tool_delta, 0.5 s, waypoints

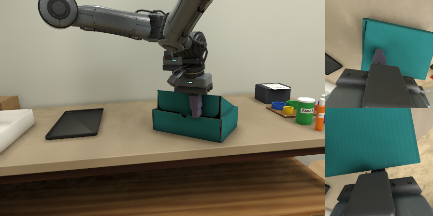R 97 230 737, 9 99 14, 84 0 -54, 0. L 49 187 867, 0 100 0, 84 0 -54, 0. Base. Camera 317, -1 28 96, 100 4 0

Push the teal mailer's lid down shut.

R485521474500515500501 L491500527500500500501 B500500500
